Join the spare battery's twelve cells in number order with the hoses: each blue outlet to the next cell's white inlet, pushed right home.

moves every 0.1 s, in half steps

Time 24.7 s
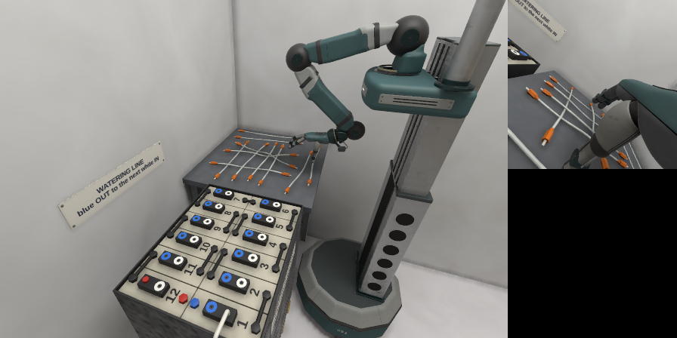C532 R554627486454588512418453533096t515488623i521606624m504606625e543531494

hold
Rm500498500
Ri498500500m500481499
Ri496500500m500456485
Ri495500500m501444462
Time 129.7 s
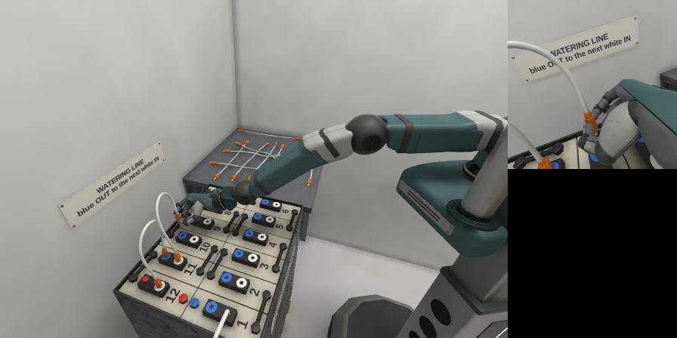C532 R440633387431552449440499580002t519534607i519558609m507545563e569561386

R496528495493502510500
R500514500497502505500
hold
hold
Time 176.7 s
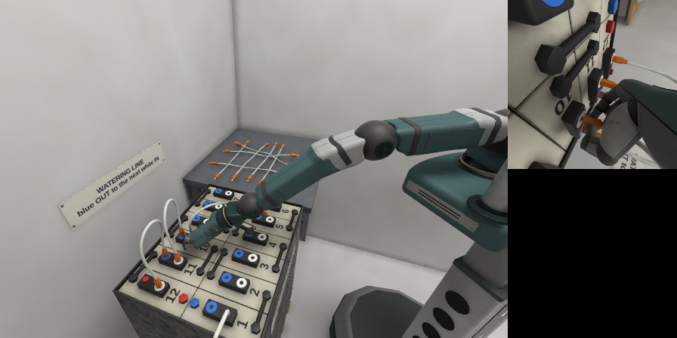C532 R450643383436555553440507420002t516535606i519557608m506545562e574562385

hold
hold
Rt504522486i505478484
R500502500t502510495i502489494
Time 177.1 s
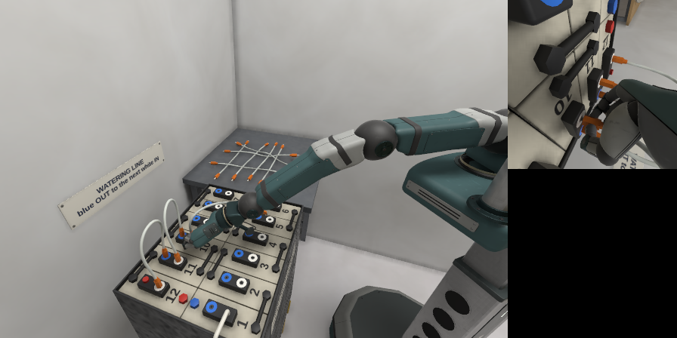C532 R450642383436555553440506420002t516535606i519557608m506545562e574562384

Rt500499500i500501500
Rt500497500i500502500
Rt501495500i500504500
Rt501489501i499511499m500499504
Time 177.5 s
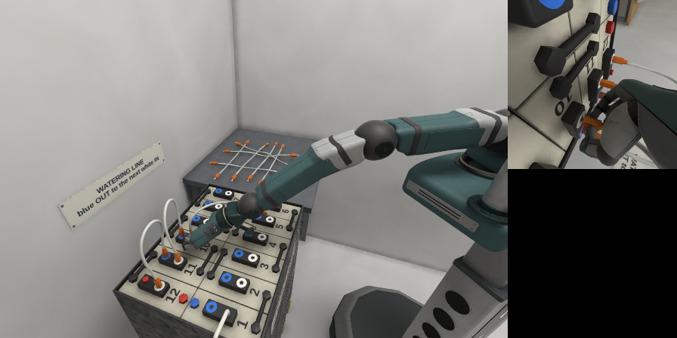C532 R450643383436555553440507420006t515531606i518559609m506545562e574562384

Rt501489501m500499506
Rt501491501i499507499
R501498503t501500499i500501499m500500506
R501490503498502504500t501504499m500500506
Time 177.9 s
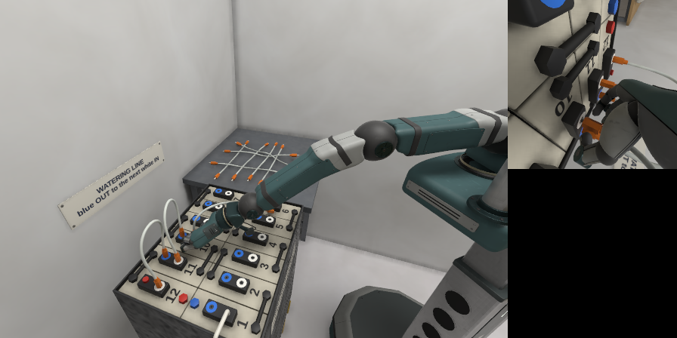C532 R450643383436555553440507420021t517521607i517569608m506544568e574562384

R502480501494502506500i500499500
R502474501494504506500m500499503
R502474501494504506500
R502482501495502504500t500501500
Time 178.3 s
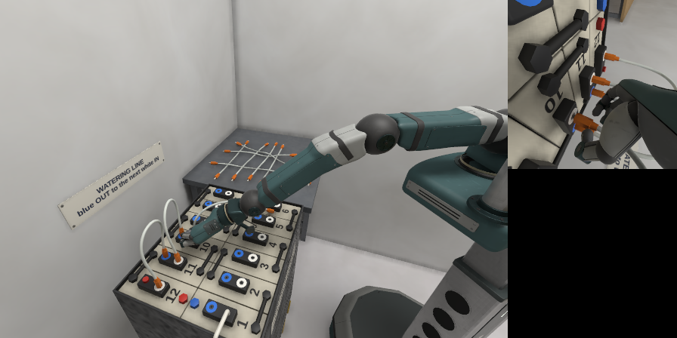C532 R450638383434555552438501421015t517525606i517568608m506544574e574557385

hold
hold
hold
R505498503t500504500i500495500
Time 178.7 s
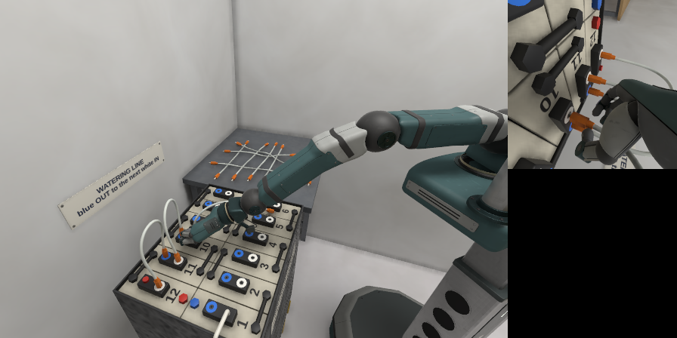C532 R450637383434555552438500422015t517526607i517568608m506543574e574556385

R511496506
R509496505t500504500
R505498503500500500500t500503500i500495500
Ri500495500
